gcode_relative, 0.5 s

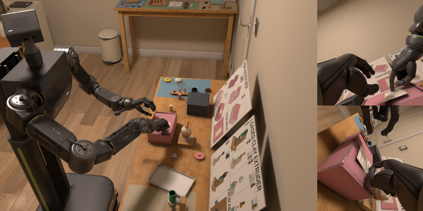R 585 29 64, 49 9 -87, 26 94 24, 0, tips 27 66 79, 23 88 104, 5 34 54, -8 32 49, -18 32 46. L 507 115 120, 83 -32 -45, -51 -11 -85, 21, tips 12 -23 104, 20 -56 105, 6 -57 105, -8 -33 56, -18 -33 50. Base. Camera 737 -993 1029, -14 78 -61, 99 14 -4

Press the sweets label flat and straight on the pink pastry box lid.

T1 G91 G1 X-18.5 Y2.6 Z-6.6 A0.1 B-0.2 C-0.4 S0.0
T1 M100 (index) 1.3 15.0 -4.3
T2 G91 G1 X6.0 Y47.3 Z43.3 A0.0 B0.0 C0.0 S80.6
T2 M100 (thumb) -0.1 25.8 -0.7
T2 M100 (index) 0.1 -22.9 0.3
T2 M100 (middle) 0.1 -26.2 0.3
